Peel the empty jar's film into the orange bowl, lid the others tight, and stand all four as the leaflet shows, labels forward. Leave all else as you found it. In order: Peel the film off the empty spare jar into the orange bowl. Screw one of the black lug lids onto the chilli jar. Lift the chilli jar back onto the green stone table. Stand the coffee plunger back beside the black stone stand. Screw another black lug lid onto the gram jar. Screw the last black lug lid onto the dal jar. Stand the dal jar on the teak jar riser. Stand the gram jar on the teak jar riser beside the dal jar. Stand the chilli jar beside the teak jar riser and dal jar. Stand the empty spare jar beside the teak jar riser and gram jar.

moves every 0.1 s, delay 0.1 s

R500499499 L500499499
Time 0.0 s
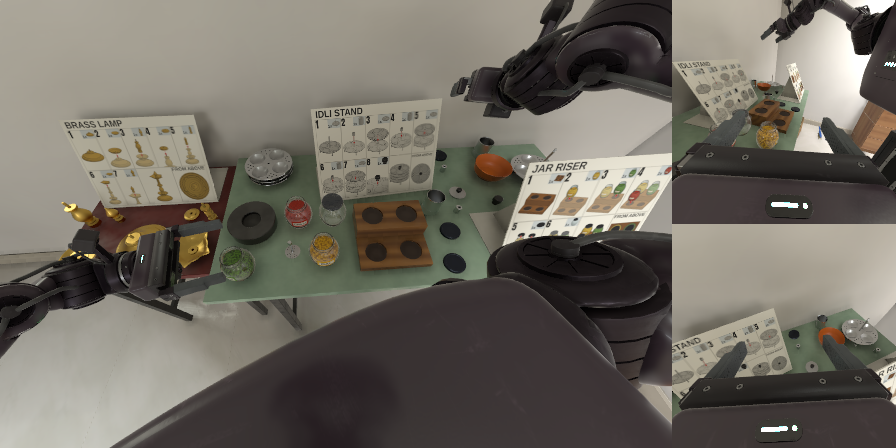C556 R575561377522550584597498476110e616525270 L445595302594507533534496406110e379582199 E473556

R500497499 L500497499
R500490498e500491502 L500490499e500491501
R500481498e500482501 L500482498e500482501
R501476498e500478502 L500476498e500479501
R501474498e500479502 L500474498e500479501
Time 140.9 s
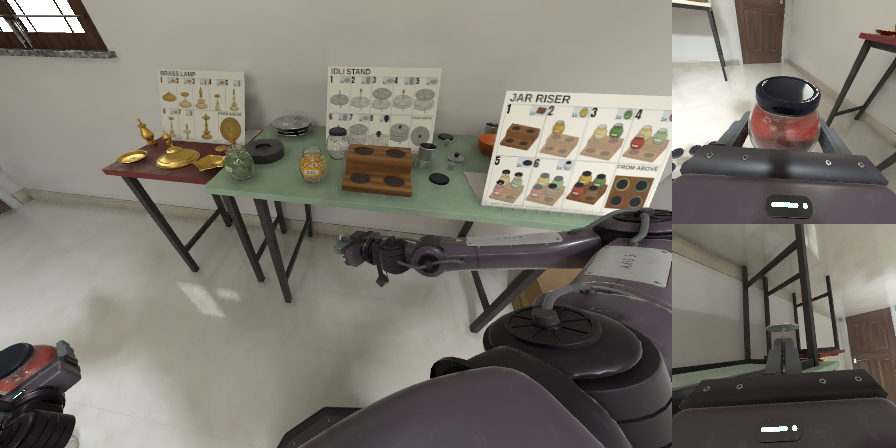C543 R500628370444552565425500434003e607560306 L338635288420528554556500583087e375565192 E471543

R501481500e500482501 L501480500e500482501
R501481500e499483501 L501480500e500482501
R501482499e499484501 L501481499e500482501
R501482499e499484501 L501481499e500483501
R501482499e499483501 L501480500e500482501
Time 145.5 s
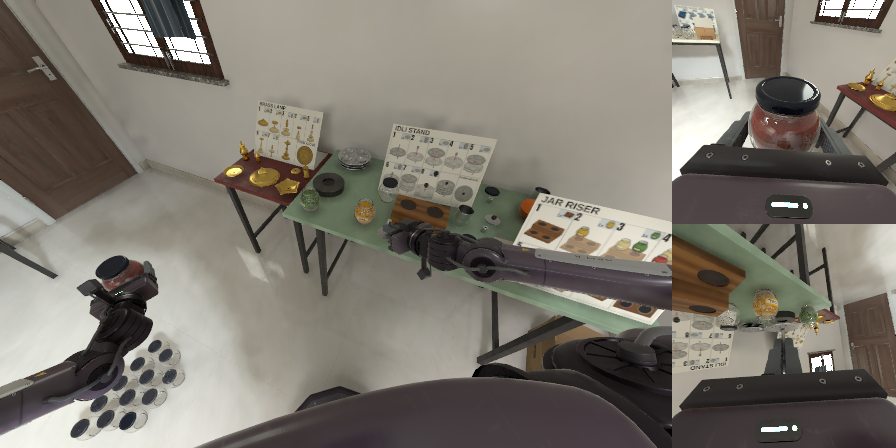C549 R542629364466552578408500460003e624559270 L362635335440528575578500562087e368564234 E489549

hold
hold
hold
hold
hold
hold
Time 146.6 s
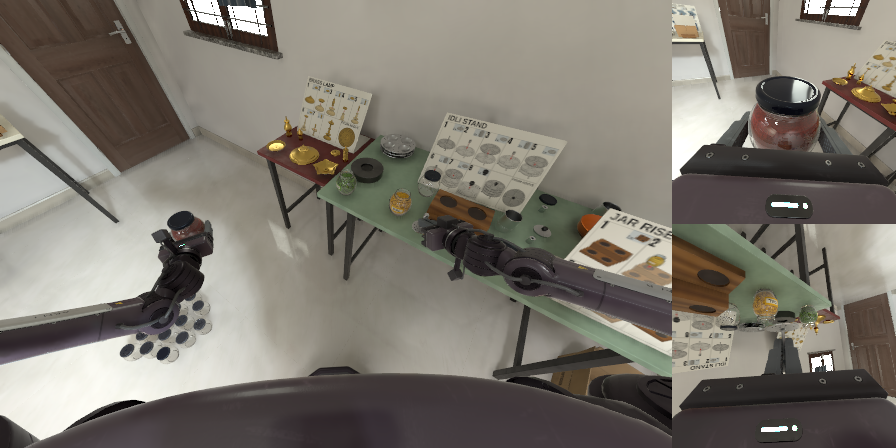C552 R560628357478552583404500474003e628558253 L393633353461528588591500541087e371565255 E497552

L556497496500511501500
L556497495500512500500
L556496495501512500500
L556496495501512500500
L557496495500512500500e513519513
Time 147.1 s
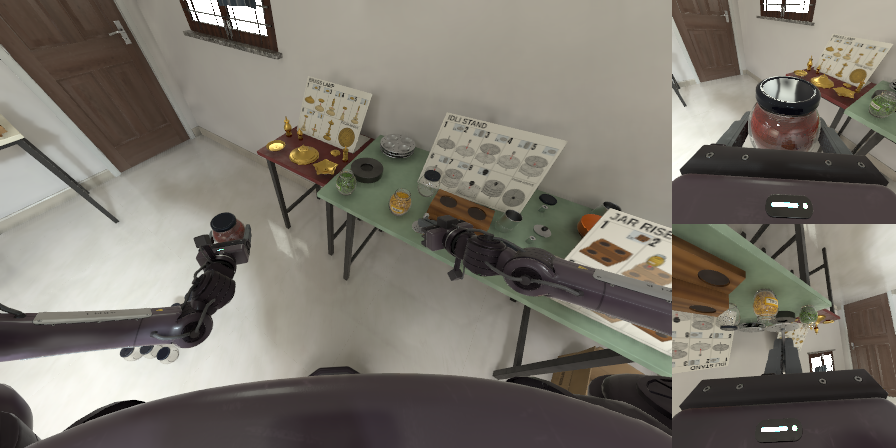C552 R560628357478552583404500474003e628558253 L424632351481528594598500520087e375572264 E497552

L556497494500511500500e513519512
L556496494500512500500
L556496495501512500500
L556496494501512500500
L556496494500512500500e521510520
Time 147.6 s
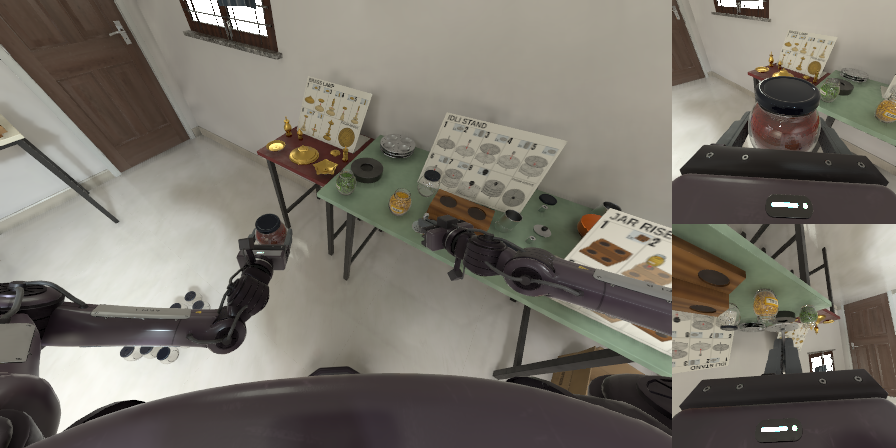C552 R560628357478552583403500474003e628558253 L452631349500527596600500499087e384582273 E497551

L555497494500511500500e522508521
L552497494500511500500e521508518
L547496494500510499500e519507515
L534496495500507499500
L519497496500505500500
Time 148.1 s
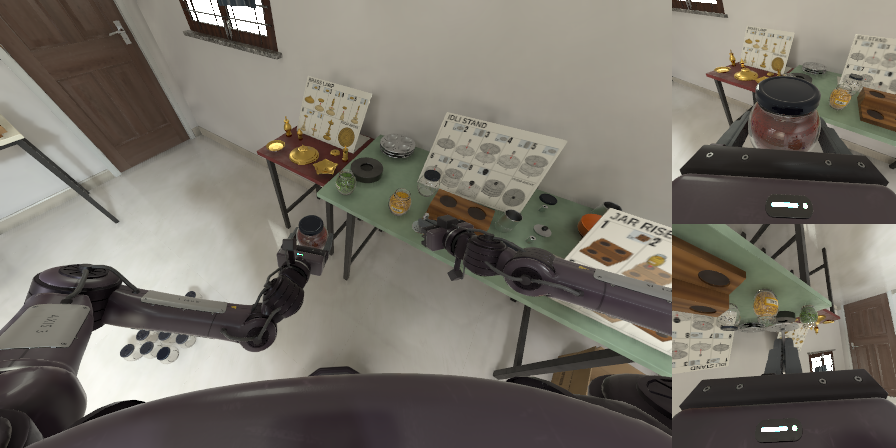C552 R560628357477552582404500474003e628558252 L484629347522528594597500477087e395587283 E497552

L507499497
hold
hold
hold
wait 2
L499498498
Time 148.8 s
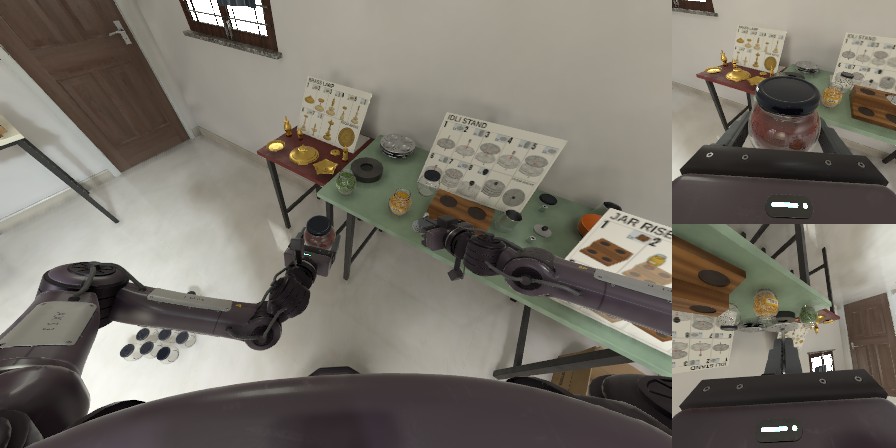C552 R560628357477552583404500474003e628558252 L487629346525528593597500474087e397588284 E497552

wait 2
L499498498
B502499495
B506498487
B510498478
B513497470
B517495461
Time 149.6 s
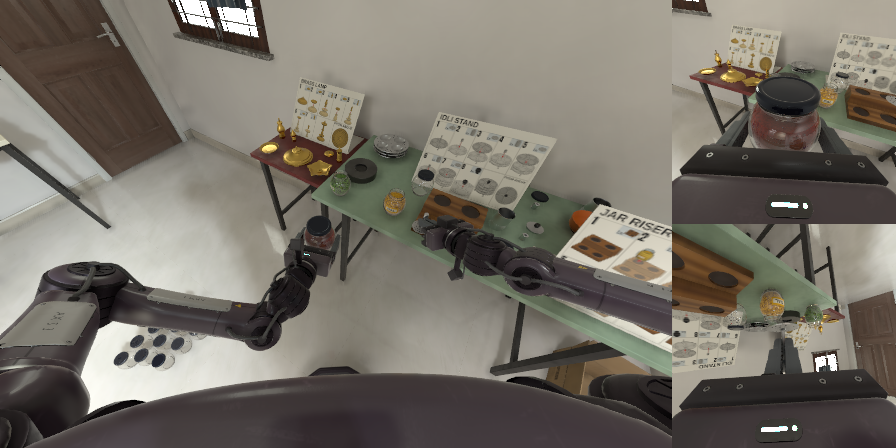C552 R560628357478552583403500474003e628558253 L488629346525528593597500474087e398588285 E497552

B521493453
B524492446
B526492440
L500499498 B528491434
B530490429
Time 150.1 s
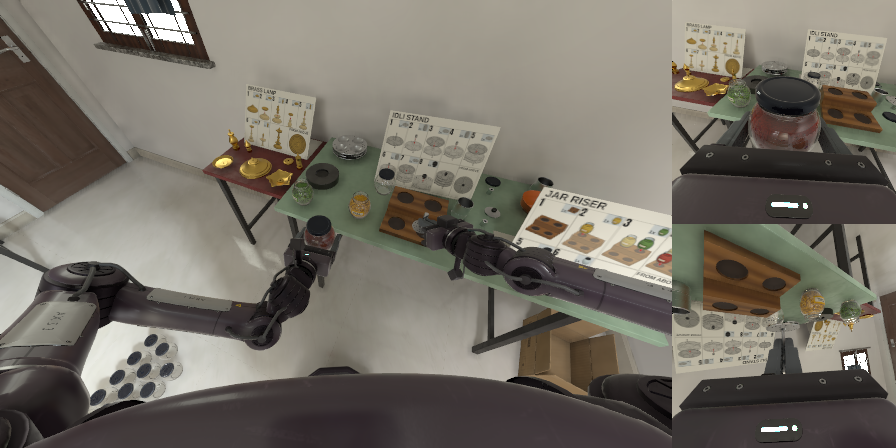C552 R560628357478552583403500474003e628558253 L487629346525528593597500474087e398588284 E497552

B532489426
B533489424
B533489421
B533489420
B534489421
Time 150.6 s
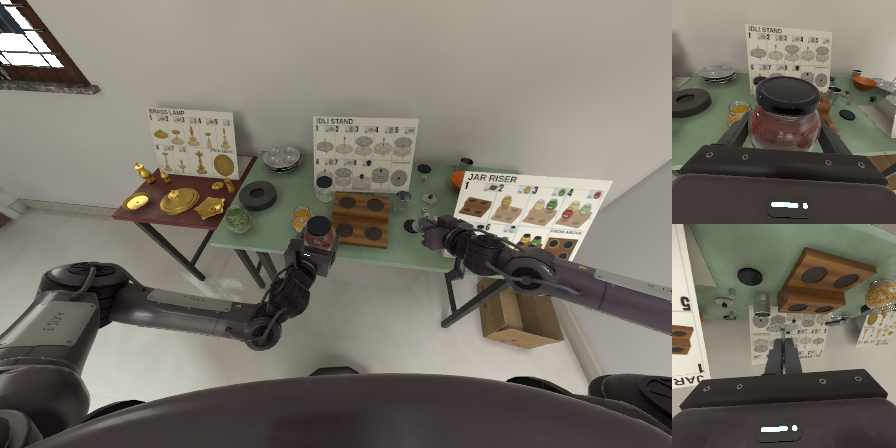C552 R560628357477552582404500474003e628558252 L487629346525528593597500474087e398588284 E497551

B533489423
B532489425
B530489429
B529490434
B526492439
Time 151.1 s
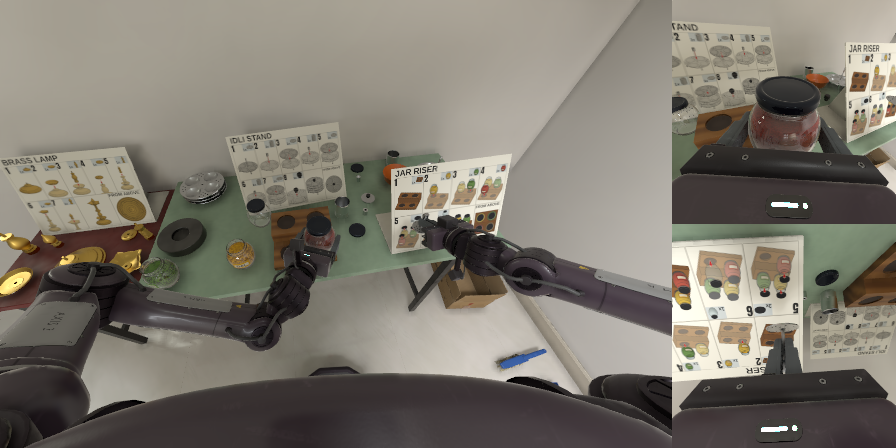C552 R560628356477552582404500474003e628558252 L487629346525528593597500474087e398588284 E497551

B524493444
B521494451
B517495460
B514496468
B511497476
